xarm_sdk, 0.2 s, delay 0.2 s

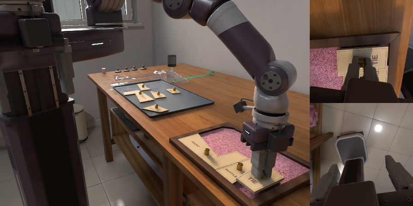R 304 -174 276, 0 0 -100, 0 -100 0, 94. L 588 165 48, 1 0 -100, -65 -76 0, 13. Base. Camera 671 -324 380, -59 73 -34, 78 62 -3
right.set_servo_cartesian([303.6, -173.9, 276.2, 180.0, 0.1, 0.0])
right.set_gripper_position(850)
left.set_servo_cartesian([587.5, 164.8, 47.5, -179.8, -0.3, -40.4])
left.set_gripper_position(121)
base.move(0.0, 0.0, 0.0)

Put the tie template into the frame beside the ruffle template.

right.set_servo_cartesian([303.6, -174.0, 276.1, 179.9, 0.0, 0.0])
left.set_servo_cartesian([587.0, 167.4, 44.6, -179.8, -0.4, -40.4])
left.set_gripper_position(0)
base.move(0.1, 0.0, 0.0)
